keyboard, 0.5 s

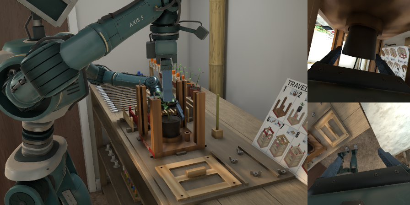R 21 242 789, 0 100 -1, -1 -1 -100, 110. L 41 522 1275, 29 46 -84, 95 -1 32, 100. Base. Camera 638, -1 33 94, 100 4 0

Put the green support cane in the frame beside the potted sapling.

L> a7 r12 w22
